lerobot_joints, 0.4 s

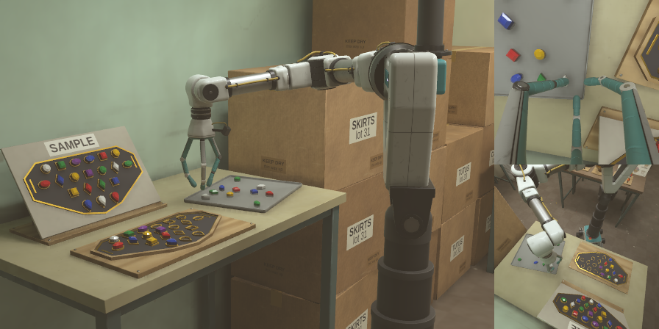R joints 80 67 -87 95 85 -83 -19, 565 -463 59, 0 1 -100, 67 74 1, 34, tips 0 -24 199, 20 11 199, -20 12 199. Torso joints 385. Base. Camera 156 1377 569, 14 -96 -23, -99 -15 0
{"j1.pos": 79.7, "j2.pos": 66.6, "j3.pos": -86.8, "j4.pos": 95.1, "j5.pos": 84.8, "j6.pos": -82.8, "j7.pos": -19.1, "grip.pos": 19, "thumb_x.pos": 0.0, "thumb_y.pos": -23.6, "thumb_z.pos": 199.0, "index_x.pos": 19.7, "index_y.pos": 11.2, "index_z.pos": 199.2, "middle_x.pos": -20.2, "middle_y.pos": 11.7, "middle_z.pos": 199.2, "t1.pos": 385.3, "forward.pos": 0.0, "left.pos": 0.0, "turn_left.pos": 0.0}

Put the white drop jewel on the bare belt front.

{"j1.pos": 79.2, "j2.pos": 67.3, "j3.pos": -89.0, "j4.pos": 91.5, "j5.pos": 84.9, "j6.pos": -80.0, "j7.pos": -10.3, "grip.pos": 20, "thumb_x.pos": 0.0, "thumb_y.pos": -23.6, "thumb_z.pos": 199.0, "index_x.pos": 19.7, "index_y.pos": 11.3, "index_z.pos": 199.1, "middle_x.pos": -21.0, "middle_y.pos": 11.6, "middle_z.pos": 199.8, "t1.pos": 385.6, "forward.pos": 0.0, "left.pos": -0.1, "turn_left.pos": 0.0}
